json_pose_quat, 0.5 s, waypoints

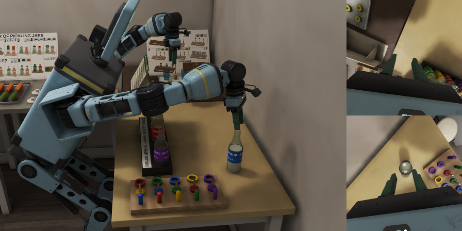R 708 -252 212, 18 -8 -98, -39 -92 1, 42. L 450 340 260, 0 -1 -100, 34 -94 1, 42. Base. Camera 466 -1449 861, -1 89 -46, 100 1 1
{"right": {"position": [0.708, -0.252, 0.212], "rotation": [0.023, 0.975, -0.199, 0.095], "gripper": 0.042}, "left": {"position": [0.450, 0.340, 0.260], "rotation": [0.004, 0.985, 0.173, 0.000], "gripper": 0.042}, "base": [0.000, 0.000, 0.000]}

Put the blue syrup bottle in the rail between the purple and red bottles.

{"right": {"position": [0.706, -0.254, 0.169], "rotation": [0.023, 0.975, -0.199, 0.098]}, "left": {"position": [0.450, 0.339, 0.260]}}
